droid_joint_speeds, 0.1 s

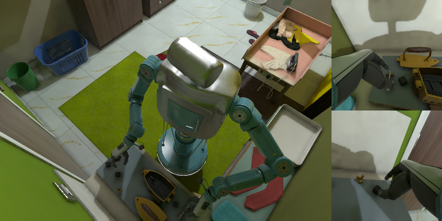R joints 10 23 -31 120 -21 -73 85, 490 -187 123, 46 24 -86, 75 -62 23, 23, tips 15 21 124, 16 73 125, 6 44 74. L joints 31 62 -52 115 27 -40 91, 484 232 123, 17 -54 -82, -96 -29 0, 22, tips 15 -21 124, 15 -73 126, 6 -43 75. Torso joints 350. Base. Camera 621 179 1274, -42 -25 -87, -52 86 1

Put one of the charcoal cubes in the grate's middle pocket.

[-0.05, -0.23, 0.29, -0.24, 0.04, 0.00, 0.38, 0.76, 0.000, 0.000, 0.000, 0.000, 0.000, 0.000, 0.000, 0.000, 0.000, 0.00, 0.00, 0.00, 0.00, 0.00, 0.00, 0.00, 0.77, 0.000, 0.000, 0.000, 0.000, 0.000, 0.000, 0.000, 0.000, 0.000, 0.000, 0.000, 0.000, 0.00]
